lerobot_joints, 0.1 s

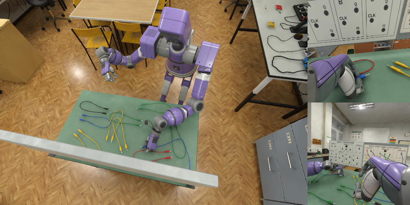R joints 25 38 52 120 99 -92 1, 373 -339 230, 22 63 -75, 88 19 43, 10, tips 18 30 107, 18 65 108, 6 43 74, -10 41 66. L joints 67 9 -43 78 4 -62 77, 668 3 5, 28 -41 -87, -91 -41 -10, 0, tips 17 -35 106, 19 -56 108, 7 -44 63, -10 -43 56. Torso joints 432. Base. Camera 830 182 1018, -44 -23 -87, -39 92 -4
{"right_j1.pos": 24.8, "right_j2.pos": 38.1, "right_j3.pos": 52.2, "right_j4.pos": 120.3, "right_j5.pos": 99.1, "right_j6.pos": -91.6, "right_j7.pos": 1.0, "right_grip.pos": 10, "right_thumb_x.pos": 17.7, "right_thumb_y.pos": 29.5, "right_thumb_z.pos": 106.9, "right_index_x.pos": 17.7, "right_index_y.pos": 64.7, "right_index_z.pos": 107.9, "right_middle_x.pos": 6.1, "right_middle_y.pos": 43.5, "right_middle_z.pos": 73.9, "right_ring_x.pos": -9.8, "right_ring_y.pos": 40.5, "right_ring_z.pos": 65.6, "left_j1.pos": 66.9, "left_j2.pos": 9.3, "left_j3.pos": -43.2, "left_j4.pos": 77.8, "left_j5.pos": 4.0, "left_j6.pos": -61.6, "left_j7.pos": 77.2, "left_grip.pos": 0, "left_thumb_x.pos": 17.4, "left_thumb_y.pos": -34.8, "left_thumb_z.pos": 106.1, "left_index_x.pos": 18.5, "left_index_y.pos": -55.6, "left_index_z.pos": 108.4, "left_middle_x.pos": 6.6, "left_middle_y.pos": -44.1, "left_middle_z.pos": 63.4, "left_ring_x.pos": -10.1, "left_ring_y.pos": -42.7, "left_ring_z.pos": 56.3, "t1.pos": 431.5, "forward.pos": 0.0, "left.pos": 0.0, "turn_left.pos": 0.0}

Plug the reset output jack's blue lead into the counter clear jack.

{"right_j1.pos": 24.8, "right_j2.pos": 38.1, "right_j3.pos": 52.2, "right_j4.pos": 120.3, "right_j5.pos": 99.1, "right_j6.pos": -91.6, "right_j7.pos": 1.0, "right_grip.pos": 10, "right_thumb_x.pos": 17.7, "right_thumb_y.pos": 29.6, "right_thumb_z.pos": 106.9, "right_index_x.pos": 17.7, "right_index_y.pos": 64.9, "right_index_z.pos": 107.9, "right_middle_x.pos": 6.6, "right_middle_y.pos": 43.5, "right_middle_z.pos": 73.6, "right_ring_x.pos": -10.2, "right_ring_y.pos": 40.5, "right_ring_z.pos": 65.3, "left_j1.pos": 67.0, "left_j2.pos": 9.3, "left_j3.pos": -43.1, "left_j4.pos": 78.1, "left_j5.pos": 4.1, "left_j6.pos": -61.9, "left_j7.pos": 77.1, "left_grip.pos": 0, "left_thumb_x.pos": 19.4, "left_thumb_y.pos": -51.8, "left_thumb_z.pos": 96.1, "left_index_x.pos": 22.5, "left_index_y.pos": -39.6, "left_index_z.pos": 97.4, "left_middle_x.pos": 6.6, "left_middle_y.pos": -45.0, "left_middle_z.pos": 62.9, "left_ring_x.pos": -10.1, "left_ring_y.pos": -43.4, "left_ring_z.pos": 55.6, "t1.pos": 431.6, "forward.pos": 0.0, "left.pos": -0.2, "turn_left.pos": 0.0}
